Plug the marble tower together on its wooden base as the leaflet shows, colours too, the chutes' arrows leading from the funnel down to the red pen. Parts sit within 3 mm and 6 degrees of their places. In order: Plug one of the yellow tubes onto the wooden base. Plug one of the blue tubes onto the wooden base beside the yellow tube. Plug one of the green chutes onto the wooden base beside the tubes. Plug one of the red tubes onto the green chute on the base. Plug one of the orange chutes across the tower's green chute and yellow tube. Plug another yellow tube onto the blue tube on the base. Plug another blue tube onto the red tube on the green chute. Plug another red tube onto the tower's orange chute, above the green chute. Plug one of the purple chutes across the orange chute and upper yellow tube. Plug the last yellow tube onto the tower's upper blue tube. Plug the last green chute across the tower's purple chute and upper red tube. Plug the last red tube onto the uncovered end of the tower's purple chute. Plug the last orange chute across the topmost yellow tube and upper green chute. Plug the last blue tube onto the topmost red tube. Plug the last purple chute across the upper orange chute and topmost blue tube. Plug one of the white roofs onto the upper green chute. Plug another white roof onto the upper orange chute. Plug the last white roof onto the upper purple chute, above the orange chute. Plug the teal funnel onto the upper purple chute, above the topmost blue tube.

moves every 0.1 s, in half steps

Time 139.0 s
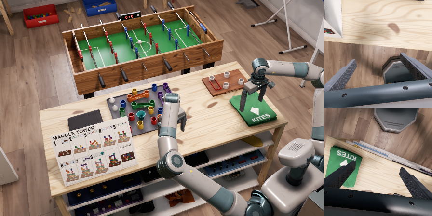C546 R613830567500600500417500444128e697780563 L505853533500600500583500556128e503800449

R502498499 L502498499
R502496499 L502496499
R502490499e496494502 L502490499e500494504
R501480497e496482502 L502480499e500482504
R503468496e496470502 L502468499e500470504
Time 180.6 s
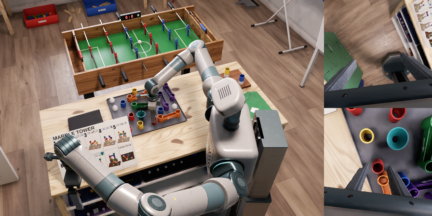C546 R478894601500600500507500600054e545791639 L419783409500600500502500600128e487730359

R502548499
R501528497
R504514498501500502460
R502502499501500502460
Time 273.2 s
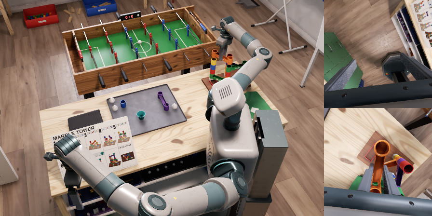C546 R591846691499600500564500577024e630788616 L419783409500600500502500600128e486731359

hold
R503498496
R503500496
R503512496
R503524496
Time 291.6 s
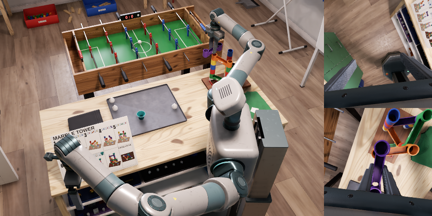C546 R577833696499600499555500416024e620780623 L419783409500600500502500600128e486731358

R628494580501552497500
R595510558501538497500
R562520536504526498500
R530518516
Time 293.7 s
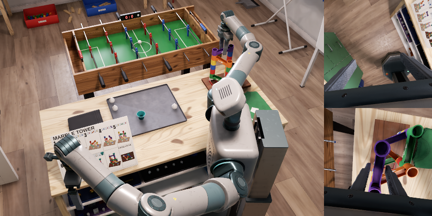C546 R594844706500600500535500406043e618783625 L419783409500600500502500600128e486731359

R503490496
R503478496
R503460496e495492503
R501430497
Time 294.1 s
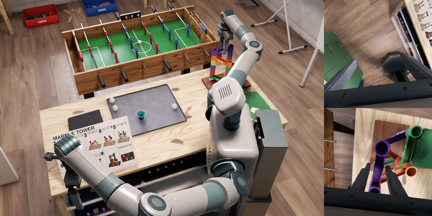C546 R594841706500600500535500406043e618782625 L419783409500600500502500600128e486731359

R497408495501498502500
R481408478500490500500
R459430458500478500500e510448488
R427466429500462500500
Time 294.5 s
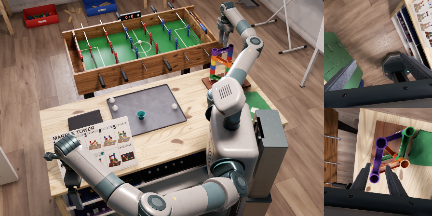C546 R590827703500600501540500408043e618775624 L419783409500600500502500600128e486731359

R403500405500450500511
R387532391498442501500
R383554388498438501500
R384570390496436502500e510536497
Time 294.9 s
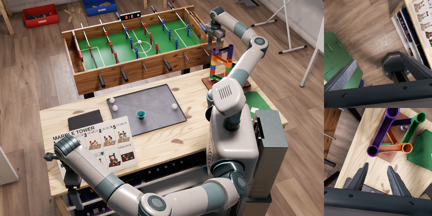C546 R572830687501600501566500425054e623774620 L419783409500600500502500600128e486731359

R388582392497436504500e500538504
R391590395497436504500e488542512
R395594398498438501500e479534517
R393596399498438501500e465532524
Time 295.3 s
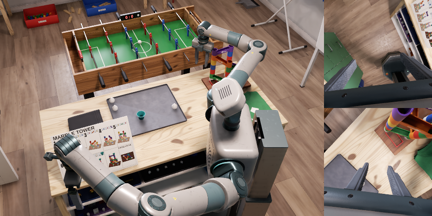C546 R553845671500600501589500455054e622780622 L419783409500600500502500600128e486731359

R393598399498438501500e454530529 Le499498503
R393596399498436501500e445528533
R394594400499436503500e433522537
R396598401499438503500e419518539
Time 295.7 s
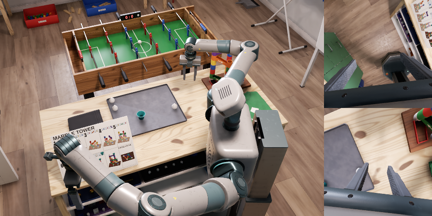C546 R533862654501600501600499491054e613784627 L419783409500600500502500600128e486730359

R399596402499438503500e408516540
R406598408498442501500e399514540
R416594419498450501500e399514536
R442580441498464501500
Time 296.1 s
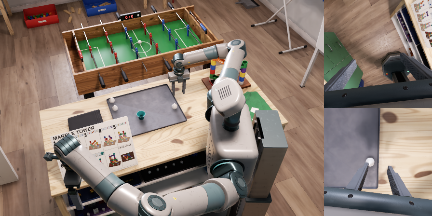C546 R516879639501600500597499526054e597787635 L419783409500600500502500600128e486731359

R466560463499480503500
R488532484
hold
R501500497501498502500
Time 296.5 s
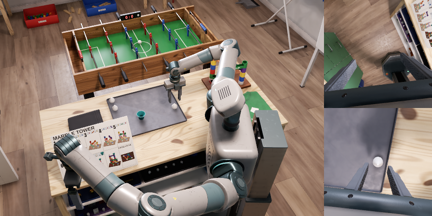C546 R511887635500600500594500534054e591788637 L419783409500600500502500600128e487731359

hold
hold
R502512499
R502528499
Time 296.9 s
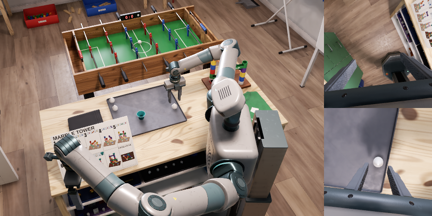C546 R511888635500600500594500535054e590788637 L419783409500600500502500600128e486731359

R502550499
R501562497
R502560499
R502548499
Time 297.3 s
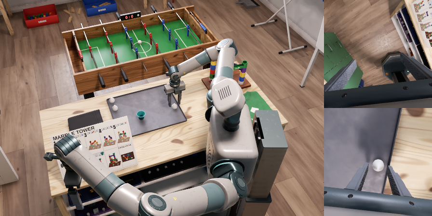C546 R511898635500600500594500535054e586788638 L419783409500600500502500600128e486731359

R502528499
R502514499500500500460
R501504497500500500460
R501500497500500500460
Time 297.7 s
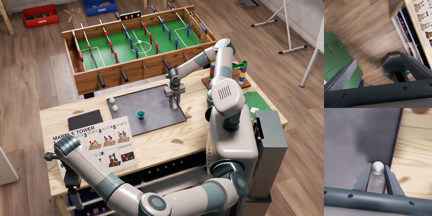C546 R511902635500600500594500535035e583788639 L419783409500600500502500600128e487731359

R501498497500500500490
R502496499500500500490
R502482499500500500490
R504462500e524502495 Le496502502
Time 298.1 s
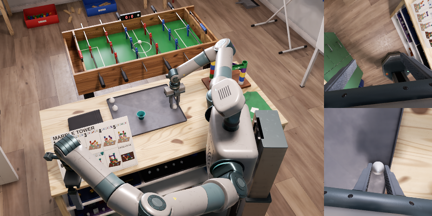C546 R511901635500600500594500535034e583788639 L419783409500600500502500600128e486731359

R522428509e558498487
R546400522
R580390537
R607392550
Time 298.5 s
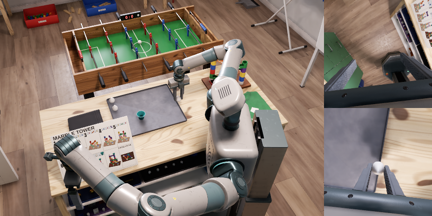C546 R520885639500600500594500535034e597787635 L419783409500600500502500600128e486730358

R625400559e632478447
R632406565e627478441
R633410567e612478439
R634412566e603474437
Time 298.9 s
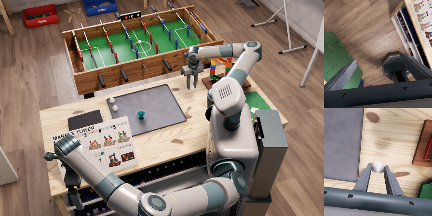C546 R542869650499600500594501535034e619783624 L419783409500600500502500600128e486730359

R634410566e591468436
R634410566e578470440
R632410565e568468443
R632410565e557468448
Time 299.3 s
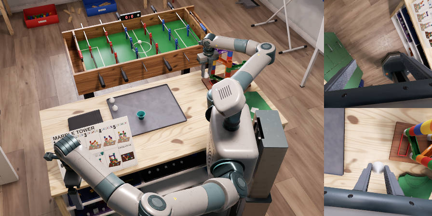C546 R565853660499600500594501535034e633778613 L419783409500600500502500600128e486731359

R632414565e548470452
R632416565e536470460
R622426559e525472470
R613440554e516476479
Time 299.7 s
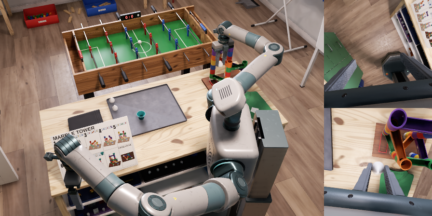C546 R587840671499600499594501535034e640773605 L419783409500600500502500600128e486731359

R615460558e513490485
R629478564
R641496571
R649510572
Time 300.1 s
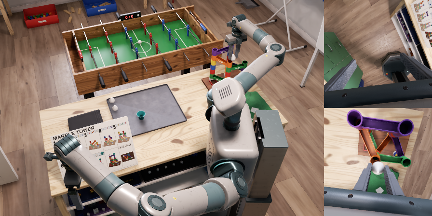C546 R609836681499600499594501535034e642772603 L419783409500600500502500600128e486731359

R642528569
R625540561e485536520
R588546544e485536520
R552544526
